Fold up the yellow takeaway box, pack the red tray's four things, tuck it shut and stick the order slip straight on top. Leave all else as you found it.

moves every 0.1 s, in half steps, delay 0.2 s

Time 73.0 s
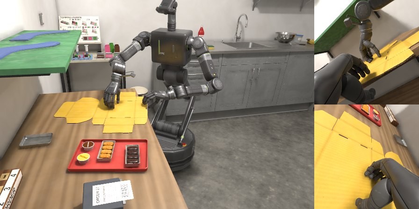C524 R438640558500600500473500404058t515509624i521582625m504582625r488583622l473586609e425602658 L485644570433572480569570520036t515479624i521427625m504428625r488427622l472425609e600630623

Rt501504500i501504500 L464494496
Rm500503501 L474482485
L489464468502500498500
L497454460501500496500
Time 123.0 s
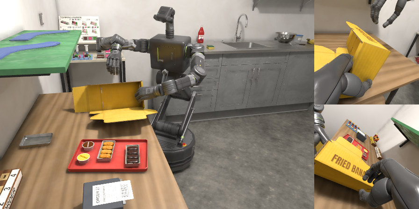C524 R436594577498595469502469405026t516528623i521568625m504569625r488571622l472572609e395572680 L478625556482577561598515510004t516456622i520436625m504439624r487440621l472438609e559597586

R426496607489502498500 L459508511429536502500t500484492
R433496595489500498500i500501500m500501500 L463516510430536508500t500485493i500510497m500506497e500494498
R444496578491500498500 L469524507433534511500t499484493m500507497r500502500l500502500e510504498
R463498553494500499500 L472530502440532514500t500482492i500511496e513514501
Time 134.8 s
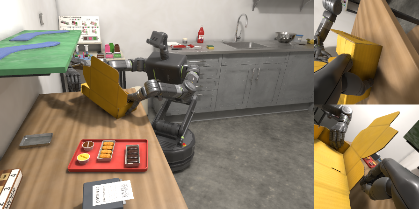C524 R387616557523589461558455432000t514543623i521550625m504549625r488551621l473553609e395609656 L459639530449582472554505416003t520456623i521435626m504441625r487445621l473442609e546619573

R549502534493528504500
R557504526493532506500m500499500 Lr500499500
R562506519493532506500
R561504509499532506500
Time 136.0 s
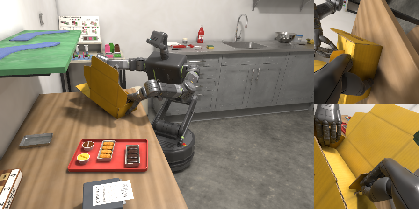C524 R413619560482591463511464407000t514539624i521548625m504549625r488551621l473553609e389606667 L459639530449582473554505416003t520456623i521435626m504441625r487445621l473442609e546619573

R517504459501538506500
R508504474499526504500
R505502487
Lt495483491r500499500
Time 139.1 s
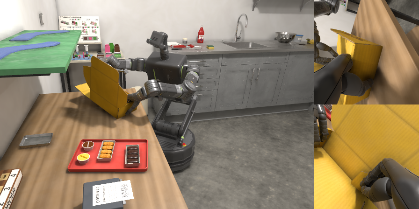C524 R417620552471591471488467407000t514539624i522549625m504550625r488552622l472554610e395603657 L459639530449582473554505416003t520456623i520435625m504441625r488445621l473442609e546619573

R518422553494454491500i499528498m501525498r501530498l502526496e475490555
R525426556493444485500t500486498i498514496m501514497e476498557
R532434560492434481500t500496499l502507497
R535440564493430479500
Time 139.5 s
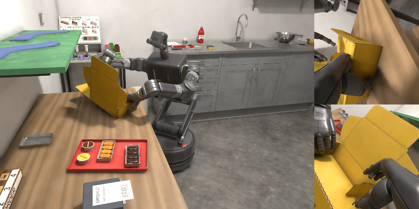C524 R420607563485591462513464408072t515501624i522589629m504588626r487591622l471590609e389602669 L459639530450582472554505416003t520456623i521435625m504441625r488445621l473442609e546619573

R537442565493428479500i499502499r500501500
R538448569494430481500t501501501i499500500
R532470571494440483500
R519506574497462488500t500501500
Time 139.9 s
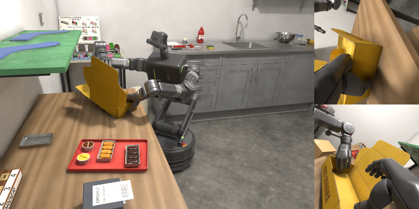C524 R428595576517589457548455425079t515499624i521594626m505593625r488594622l473591608e386606675 L459639530450582472554505416003t520456623i521436625m504441625r488445621l473442609e546619573

R505542567499482494500
R492572547e485538563
R484582520
R478580495
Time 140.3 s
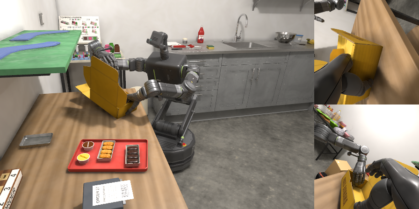C524 R432598589532586460561449439078t515501624i521594626m505593625r488594622l473591608e384614684 L459639530450582473554505416003t520456623i521436625m504441625r488445621l473442609e546619573

R478564482502500500500
R480536476
R482510473
R478498468
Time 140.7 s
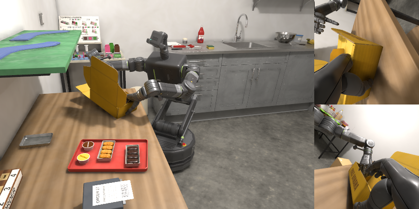C524 R427612588532586461561449439078t515500624i521594626m505593625r488594622l473591608e384619687 L459639530450582473554505416003t519456623i521435625m504441625r488445621l473442609e546619573

R476496464
R478498458
R486500454e511494457
R495504452
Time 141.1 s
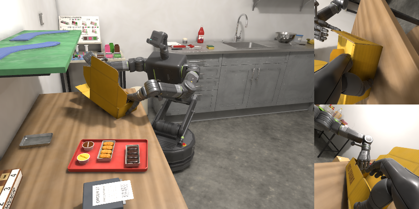C524 R422613582532586461561449439078t516501624i521594626m505593625r488594622l473591608e385620680 L459639530450582472554505416003t520456623i521436625m504441625r488445621l473442609e546619573

R504504452
R514508452
R523508456t497500501
R532510462
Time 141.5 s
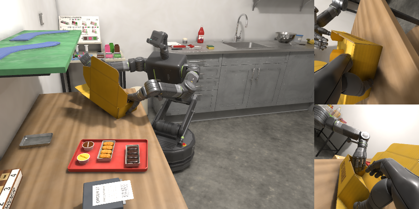C524 R421614572532586461561450439078t516500624i521594626m505593625r488594622l473591608e387619672 L459639530450582472554504416003t520456623i521436625m504441625r488445621l473442609e546619573

R538510469
R544510476
R548510485t499502500
R552510494e504502491
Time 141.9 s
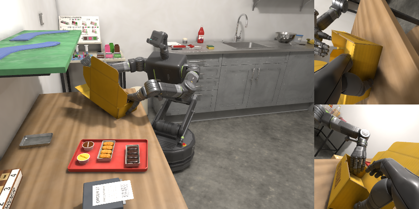C524 R427616565532586461561450439080t514499625i521594626m505593625r488594622l473591608e390620666 L459639530450582472554504416003t520456623i521436625m504441625r488445621l473442609e546619573

R549510501t500503500e501500496
R540506503t501503500
R527502502t502502500
R515500501t502502499
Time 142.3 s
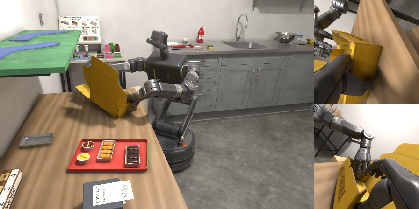C524 R436619564532586461561450439078t513500625i521594626m505593625r488594622l473591608e390620665 L459639530450582472554505416003t519456623i521436625m504441625r488445621l473442609e546619573

Rt502501499
R504498501
Rt502500500
hold
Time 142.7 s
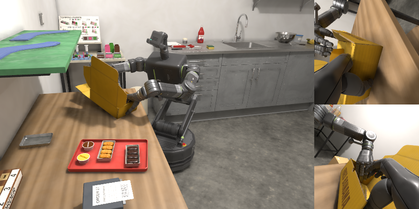C524 R438619564532586461561450439077t514501624i521594626m505593625r488594622l473591608e390620665 L459639530450582473554505416003t519456623i521435625m504441625r488445621l473442609e546619573

Rt502500501
hold
hold
Rt502501500
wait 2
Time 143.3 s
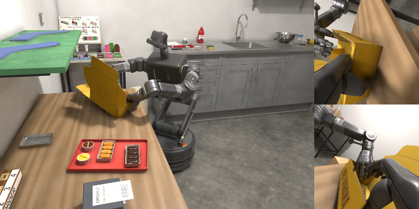C524 R438619564532586461561450439078t515500624i521594626m505593625r488594622l473591608e390620665 L459639530450582473554505416003t519456623i521435625m504441625r488445621l473442609e546619573

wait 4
Rt500500501
Lm500500501
hold
hold
R479496499500502500500t500499500m499499500r500499500l499498501 Li500514496m500501499
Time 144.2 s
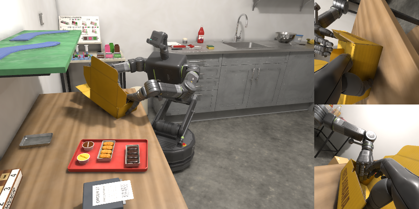C524 R438619564532586461561450439078t515500625i521594626m505593625r488594622l473592608e390620665 L459639530450582473554505416003t519456623i521435625m504440626r488445621l473442609e546619573

R459492499498504498500t500505500i500494500m499493500r500493500l499492501
R442488505t500509500i500490500m500488500r500489500l499488501
R440482516i500490500m500488500r500489500l500489500
R442470532498500500500t500508500i500490500m500488500r500488500l500490499
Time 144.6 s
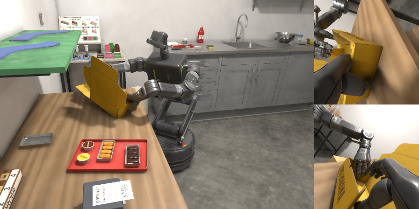C524 R431618564532586460559448438068t515504625i521588626m504586626r488588622l472583610e390621666 L459639530450582473554505416003t519456623i521435625m504440626r488445621l473442609e546619573

R443460548494498499500t500508500i500490500m500488500r500488500l500490500
R438462553492496500500t500508500i500489500m500488500r500488500l500496500e484492540
R427472551492496500500t500509500i500487500m500494500r500493500l500495500e486494540
R420478547494496499500t500510499i500493499m500495499r500494500e489496535
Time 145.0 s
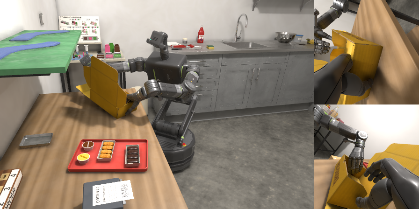C524 R419612572533584457560446441044t515514625i521575626m504571626r488573622l472571609e387620673 L459639530450582473554505416003t519456623i521435626m504440626r488445621l473442609e546619573

R420482547494496499500t500508499m500499499
R420482545492496500500t500509498i500494499m500495499
R420482545492496500500t500501500i500498500m500499500
R418484547491496498500t500501500i500501500m500501500 L504502501
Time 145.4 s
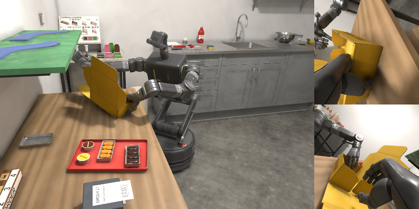C524 R403608581534581453561443445027t515525624i521567625m504566625r488567622l472569609e385619680 L459639530450582473554505416003t519456623i521436626m504440626r488445621l473442609e546619573

R418488547493496497500t501512498i500496499m500498500
R424504546494496499500t500501500i500500501m500500501 L504504501
R431522546t500504499i500498500m500499500e497500515
R442548544t499496501i500502500m500501500e497510523
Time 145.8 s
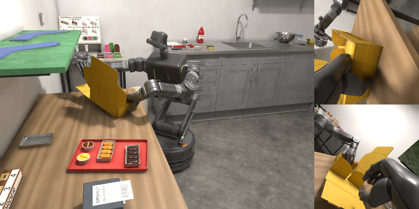C524 R387606590537578450562439450017t516532623i521564625m504565625r488567622l472568609e384619683 L459639530450582473554505416003t519456623i521436626m504440626r488445621l473442609e546619573

R455566537i500501500e497518525
R469582525e499528521
R483584514
R509566496
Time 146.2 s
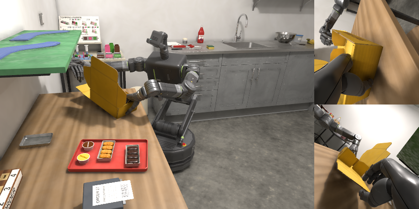C524 R376619597537578449562439451022t515528624i521566625m504566625r488567622l472568609e384622688 L459639530450582473554505416003t519456623i521436626m504440626r488445621l473442609e546619573

R531538481
R531514481 L504502501
hold
Rm500502501
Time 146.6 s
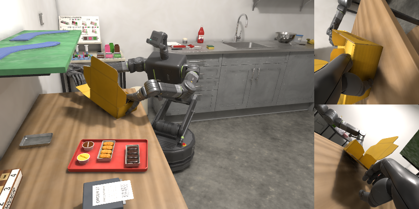C524 R379629595537578449562439451022t515528624i521566625m504564625r488567622l472568609e384627690 L459639530450582473554505416003t519456623i521436626m504440626r488445621l473442609e546619573

L502504502
hold
R514484491497498497500t500494500i500506500m500509501r500505500l500506500 L501504504495500497500
R531460475491498488500t500488500i500512500m500513500r500510500l500511500 L499504506488494492500
R545456463486498483500t500484500i500516500m501523500r500514500l501515500 L498504509483492487500
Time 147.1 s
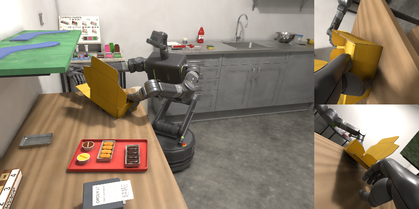C524 R379628595538577449561438451024t515527624i521567625m504565625r488568622l472570609e384627690 L459639530450582472554504416003t519456623i521436625m504440626r488445621l473442609e546619573

R547478465484500483500t500484500i500515500m501525498r500515500l501514500 L496506509480490486500
R544494469487500487500m501522498r500511500e504520491 L494506510480490484500
R541482472m500514498l500504500 L496508509480488482500
R544466468495500497500l500502500 L496508509480488482500t495482491i501512496m500505497
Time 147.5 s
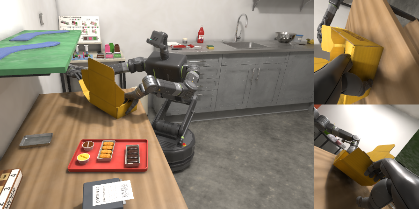C524 R388623587546567442554427458064t515509624i521585626m505592624r487585622l473588609e385631687 L458639531461583460559490420004t519457623i520437625m504440626r488445621l473442609e548618572

R551458464m500502500 L496508509480488482500
R555468461m500499501 L495510507480490482500
R556474459m500497502 L497510507482490482500i500510497m500502499
R557486461m500495502 L497510507484492485500
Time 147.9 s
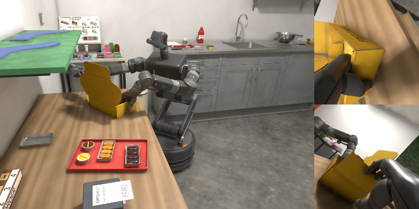C524 R397617580547566441553426460069t515507624i521586625m505596623r487587622l473589609e386630683 L457639532474580447564473428004t518459624i521439624m504442624r488445621l473442609e548615572

R553496461m499495501e506498474
R541502472m499495501 L501508504497498497500t496478490i501507498m501500500
R521500485m500495500
Ri500501500
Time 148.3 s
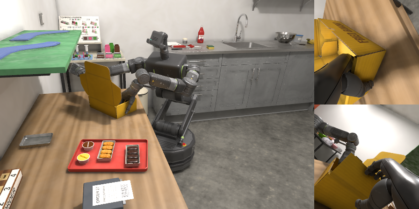C524 R407615573547566441553426460066t515507624i521586625m504590625r487587622l473589609e387630678 L457639532480578441565465432004t518460624i520440624m504443624r488445621l473442609e547614572

Rm500498500
Ri500502500
R504500499500500502500 Lt497478490
R516506488501502506500i500502500
R527514475503502512500i500502500
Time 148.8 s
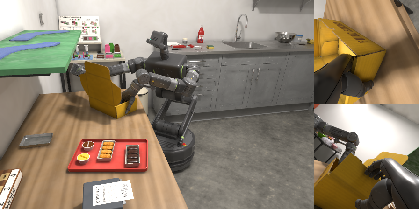C524 R407616572547566441553426460065t515507624i521586625m504587625r487587622l473589609e387630678 L457639532480578441565465433004t518460624i521439624m505442624r488445621l473442609e547614572

R530520471505504515500
R527522473504504520500 Lt498477490m499500501
R520526481505504521500 L501508504499500496500
R515528484503504524500
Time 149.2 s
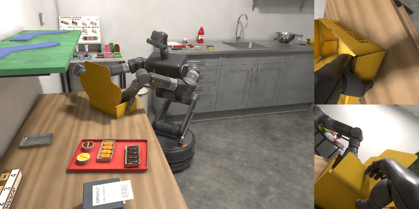C524 R412620567539571442559432457065t515507624i521588625m504587625r487587622l473589609e388629674 L457639532480578441565465432004t518460624i521439624m504442624r488445621l473442609e547614572

R510528488505504523500i500499500
R506524492503502522500
R503516495i500497500
R502508500501500506500
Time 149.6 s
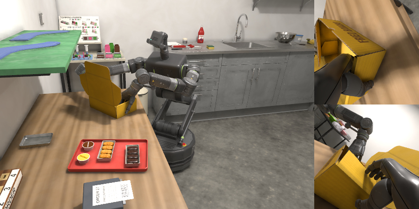C524 R413625565527578443568443454066t515507624i521589625m504587625r487587622l473589609e388628673 L457639532480578440565465433004t519460624i521439624m504442625r488445621l473442609e547614572

R500502500i500496500 Lt498477489i500507499
hold
Ri499496500
Ri499496500
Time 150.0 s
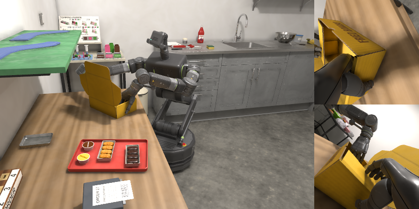C524 R413626565525579444569445454066t515507624i521588625m504587625r487587622l473589609e388628673 L457639532480578440565465433004t518460624i520439624m504442625r488445621l473442609e547614572

Rt500502500i499497500m500498500r500499500
R502500502502498508500t500506500i500499500m500495500r500496500l500497500
R505502503503496514500m500495500l500497500
R505504505504494520500t500505500m500495500r500495500 Lt499476489m500499500
R506506507506494519500t500505500m500500499r500495500l499501499
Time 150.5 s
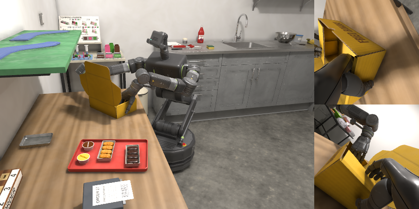C524 R413627565523580445572448454060t515511624i520588625m504584625r488584622l473585610e388627672 L457639532480578441565465432004t518460624i520439624m504442625r488445621l473442609e547614572

R505508505508494519500m500501499r500495500l499503498 Lt498477489m501503498
R505512503508498519500t500504500m500501500r500495500l499507498e502480489
R504514501510498518500t500503500r500495500l499508498e502480489
R502512502510500518500t500503500r500494500 Lt499476489i501506499m500501500
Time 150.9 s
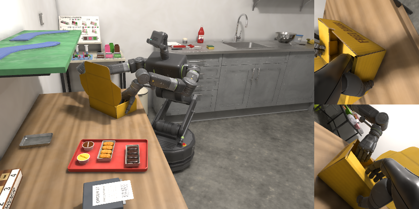C524 R413629566514585449579460454055t515516624i520588625m504584625r488578622l474583611e388624671 L457639532480578441565465432004t518460624i520439624m504443624r488445621l473442609e547614572

R502516500510500518500t500503500r500494500
R500516500510500516500t500503500r500494500
R500518502508500517500t500503500r500494500
R500518502508500517500t500503500r500499500
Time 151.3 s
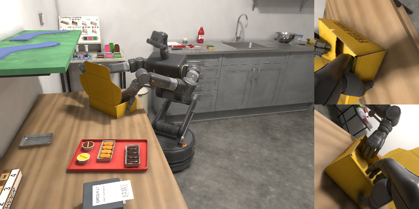C524 R413632566504589455583472452051t515519624i520588625m504584625r487572622l472590609e388620669 L457639532480578440565465433004t519460624i521439624m504442625r488445621l473442609e547614572

R498520502509500514500
R498518500511500512500t500502500
R497518503510500510500t500502500
R497516503510500510500t500502500
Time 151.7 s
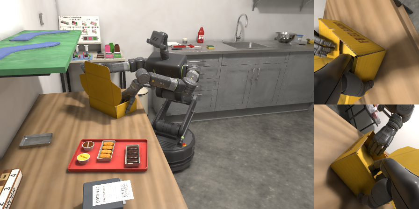C524 R412635566495592460585483451048t515522624i521587625m504584625r487572622l472590609e389619668 L457639532480578440565465433004t519460624i521439624m504442625r488445621l473442609e547614572

R495514503508500508500t500502500
R497510503505500505500t500502500
R497506503505500503500t500502500
R497506503505500503500
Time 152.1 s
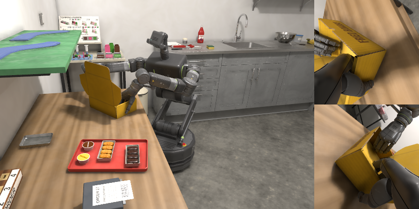C524 R411638567490593465586490451046t515524624i521587625m504584625r487572622l472590609e389618666 L457639532480578440565465433004t519460624i521439624m504442625r488445621l473442609e547614572

R497504503505500503500t500502500
Lt500476488i500505499
Rt499502500
hold
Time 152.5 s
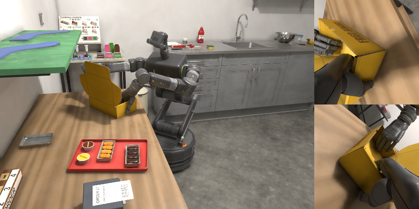C524 R411639567489594467587493450044t516527624i521587625m504584625r487573622l472590609e389617666 L457639532480578440565465433004t519460624i521439624m504442625r488445621l473442609e547614572

Rt500502500
Rt500502500
hold
Rt500502500
R498498502
R497496503t500502500
R495494505
R495492505t500502500r500498499
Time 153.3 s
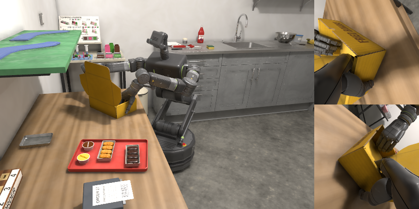C524 R411639567489594467587493450040t515530624i521587625m504584625r487573622l472590609e389617666 L457639532481578440565465433004t519459624i520439624m504442625r488445621l473442609e547614572

R495492505
Rr500497499 L502510502
R498494502r500498499
R498494502
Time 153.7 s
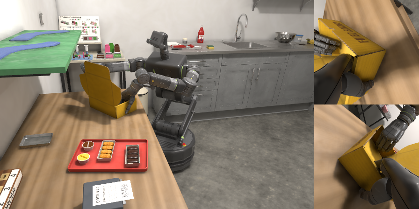C524 R410638568489594468587493450038t515532624i521587625m504584625r487575622l472590609e389617666 L457639532480578441565465432004t519459624i520439624m504442625r488445621l473442609e546614572

R498494502t500501500r501498499
R498494502r501499499
R498496502
Rt500496500i500499500r500502500
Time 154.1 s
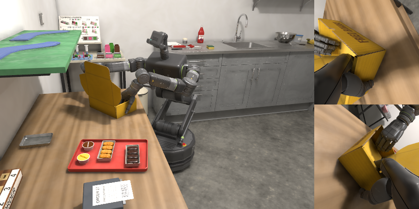C524 R409638568489594468587493450037t515533624i521587625m504584625r487577622l472590609e389617666 L457639532480578440565465432004t519459624i520439624m504442625r488445621l473442609e546614572

Rt500503499i500495501m500498500 Lt501476488i501504499
Rt501515494i500488500m500494499l500499500
Rt503527489i500482499m501491499r500497499
Rt503526487i500481498m501491498l500498501
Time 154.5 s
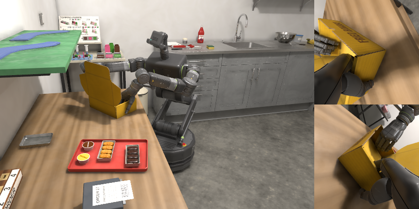C524 R409637569489594467587493450036t515533624i521586626m504583625r487579622l472590609e389617666 L457639532480578440565465432004t519459623i521438624m504442625r488445621l473442609e546614572

R498496502t502518491i500482497m500492498r500495499l500498501
R499496504m500492498
R497494505i499481497m500491498l500499500
R497494505t502518491r500497500l500501500
